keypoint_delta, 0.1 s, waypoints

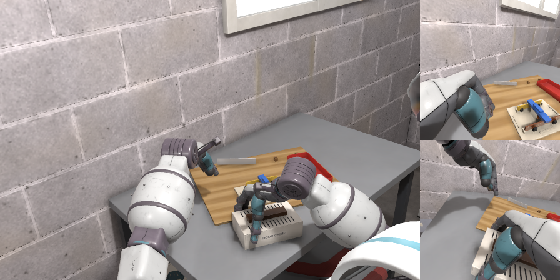R 58 746 930, -33 94 -10, -27 0 96, 106, tips 22 -7 154, 30 119 155, 6 120 155. L -33 662 1087, 43 87 25, 30 12 -95, 0, tips 30 -54 100, 26 -60 154, 9 -55 93. Camera 1645, -3 45 89, 100 7 0

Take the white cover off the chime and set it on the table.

R501498498497500515504500486t501536503i500473501m500482499 L501501500499500500500500501t500499500i500500500m500500500
